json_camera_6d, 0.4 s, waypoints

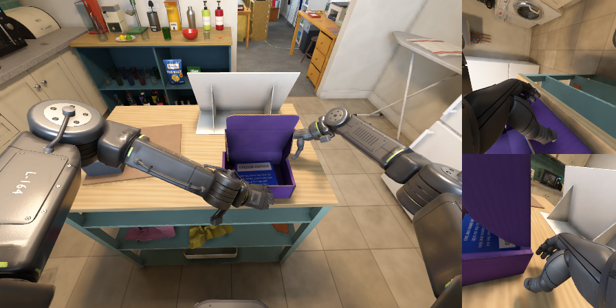R 209 -5 686, -26 81 53, -78 -50 38, 48, tips 13 9 104, 18 69 105, 3 70 105, -11 70 102, -23 72 92. L 67 139 566, -1 13 99, -96 -28 3, 66, tips 13 0 104, 18 -79 105, 3 -78 105, -11 -79 102, -23 -80 90. Base. Head 0 47. Camera 1414, 0 -68 -73
{"right": {"position": [0.209, -0.005, 0.686], "rotation": [-0.569, 0.315, -0.760, -0.780, -0.501, 0.376], "gripper": 0.048, "thumb": [0.013, 0.009, 0.104], "index": [0.018, 0.069, 0.105], "middle": [0.003, 0.070, 0.105], "ring": [-0.011, 0.070, 0.102], "little": [-0.023, 0.072, 0.092]}, "left": {"position": [0.067, 0.139, 0.566], "rotation": [-0.286, 0.949, -0.133, -0.958, -0.285, 0.026], "gripper": 0.066, "thumb": [0.013, 0.000, 0.104], "index": [0.018, -0.079, 0.105], "middle": [0.003, -0.078, 0.105], "ring": [-0.011, -0.079, 0.102], "little": [-0.023, -0.080, 0.090]}, "base": [0.000, 0.000, 0.000], "head": [0.001, 0.819]}

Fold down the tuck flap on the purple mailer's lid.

{"right": {"position": [0.191, 0.010, 0.672], "rotation": [-0.562, 0.318, -0.763, -0.785, -0.496, 0.371], "gripper": 0.048, "thumb": [0.013, 0.009, 0.104], "index": [0.018, 0.070, 0.105], "middle": [0.004, 0.070, 0.105], "ring": [-0.011, 0.070, 0.102], "little": [-0.023, 0.071, 0.092]}, "left": {"position": [0.079, 0.065, 0.490], "rotation": [0.167, 0.963, -0.212, -0.986, 0.159, -0.054], "gripper": 0.066, "thumb": [0.013, 0.000, 0.104], "index": [0.018, -0.080, 0.105], "middle": [0.004, -0.078, 0.105], "ring": [-0.010, -0.079, 0.102], "little": [-0.023, -0.080, 0.090]}, "base": [0.000, 0.000, 0.000], "head": [0.000, 0.819]}
